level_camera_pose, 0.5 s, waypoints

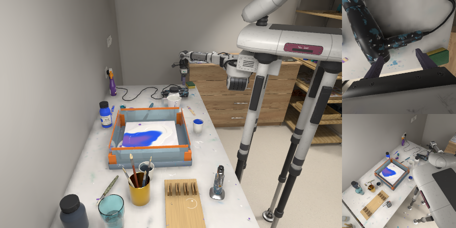R 108 694 1766, 0 100 0, -8 0 100, 87. Base. Camera 797, 1 50 87, 100 -1 0
R527673691500600500492500600087 B500500500

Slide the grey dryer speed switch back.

R530688689500600500492500600020
